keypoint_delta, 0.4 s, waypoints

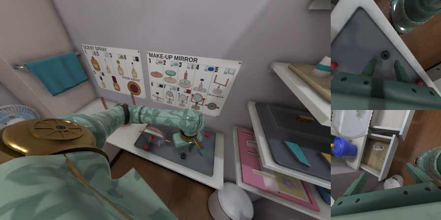R 348 502 -104, 37 84 -39, -93 33 -18, 110. L 90 488 269, 0 100 1, -97 0 -24, 48. Base. Head 42 41. Camera 1455, 0 65 76, 100 0 0

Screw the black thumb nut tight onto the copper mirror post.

R500500500 L501548503500499498500499498 E500499
